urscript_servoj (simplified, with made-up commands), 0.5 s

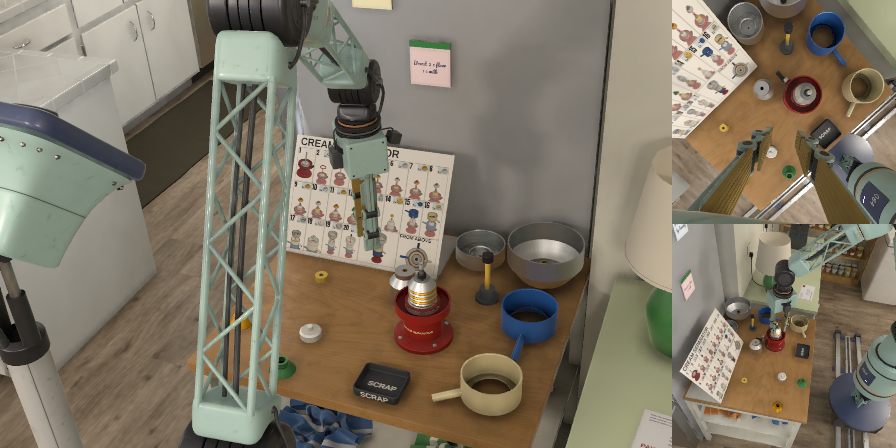R joints 20 24 109 -1 48 59, 666 -241 1009, 0 -1 -100, -98 -19 1, 46. Torso joints 24. Base. Camera -825 -172 1992, 84 0 -54, -6 -100 -8
servoj([0.3563, 0.4121, 1.8949, -0.0159, 0.8343, 1.0347])
rq_move(189)
set_torso([0.024])
set_base([0.000, 0.000, 0.0000])

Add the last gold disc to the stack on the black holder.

servoj([0.1643, 0.4720, 1.9435, 0.0042, 0.7292, 1.2115])
set_base([0.000, 0.000, -0.0002])
